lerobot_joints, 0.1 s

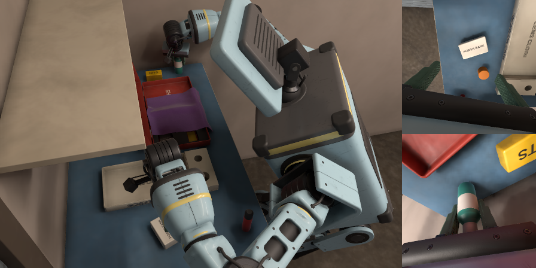R joints 139 61 -113 85 -102 91 -67, 554 -525 56, 0 -38 -93, 100 0 0, 35. L joints 152 62 -100 120 110 -97 68, 422 289 167, 0 0 -100, 18 -98 0, 110. Torso joints 327. Base. Camera 277 751 951, 9 -68 -72, -99 -14 1
{"right_j1.pos": 139.2, "right_j2.pos": 61.0, "right_j3.pos": -112.7, "right_j4.pos": 84.5, "right_j5.pos": -101.8, "right_j6.pos": 91.3, "right_j7.pos": -67.3, "right_grip.pos": 32, "left_j1.pos": 152.2, "left_j2.pos": 62.2, "left_j3.pos": -99.8, "left_j4.pos": 120.2, "left_j5.pos": 110.3, "left_j6.pos": -97.3, "left_j7.pos": 68.4, "left_grip.pos": 100, "t1.pos": 327.3, "forward.pos": 0.0, "left.pos": 0.0, "turn_left.pos": 0.0}

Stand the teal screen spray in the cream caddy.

{"right_j1.pos": 141.9, "right_j2.pos": 60.4, "right_j3.pos": -111.1, "right_j4.pos": 85.1, "right_j5.pos": -100.5, "right_j6.pos": 95.8, "right_j7.pos": -66.5, "right_grip.pos": 1, "left_j1.pos": 152.2, "left_j2.pos": 62.3, "left_j3.pos": -99.8, "left_j4.pos": 120.2, "left_j5.pos": 110.3, "left_j6.pos": -97.3, "left_j7.pos": 68.3, "left_grip.pos": 100, "t1.pos": 327.3, "forward.pos": 0.0, "left.pos": -0.1, "turn_left.pos": 0.0}
